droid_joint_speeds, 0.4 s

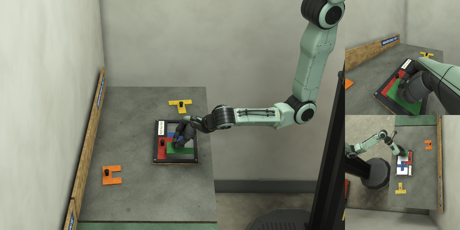R joints -24 -2 107 -43 -82 110, 582 68 69, 55 14 -82, 23 -97 -1, 4, tips 20 40 148, 21 73 149, 8 54 75, -13 51 67. Torso joints 739. Camera 586 1726 1344, 1 -82 -57, -100 -1 0

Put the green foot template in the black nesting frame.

[0.00, -0.01, -0.10, -0.01, 0.09, 0.08, 1.00, 0.000, 0.000, 0.000, 0.000, 0.000, 0.000, 0.000, 0.000, 0.000, 0.000, 0.000, 0.000, 0.000]
